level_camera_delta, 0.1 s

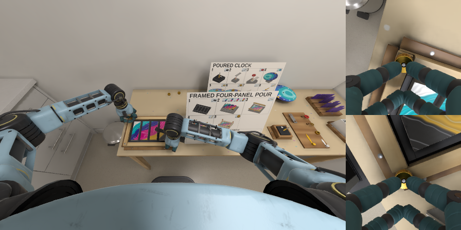R 4 602 201, 0 100 0, 38 0 93, 4, tips 18 -10 129, 19 11 129, -19 5 128, -19 -5 128. L -257 602 358, 1 100 -1, 94 0 33, 4, tips 19 10 129, 19 -10 129, -19 -5 127, -19 6 127. Base. Head 0 57. Camera 648, 0 84 54, 100 0 0

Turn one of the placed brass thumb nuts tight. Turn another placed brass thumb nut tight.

R499502498500514500496t500514493i500480489m500483490r500516491 L496502501501528500496t500487493i500523488m500518489r500482489 B500500500 E501500
